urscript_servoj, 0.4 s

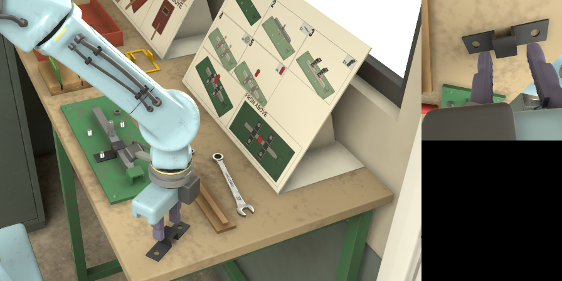R joints -5 7 -16 131 -10 48 32, 389 -57 960, 1 0 -100, -84 -54 0, 34. Torso joints 459. Camera 111 -741 1667, 36 72 -60, 90 -43 2
servoj([-0.0825, 0.1294, -0.2750, 2.2899, -0.1666, 0.8383, 0.5505])
rq_move(135)
set_torso([0.459])

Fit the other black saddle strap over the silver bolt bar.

servoj([-0.0781, 0.1351, -0.2740, 2.2940, -0.1562, 0.8259, 0.5400])
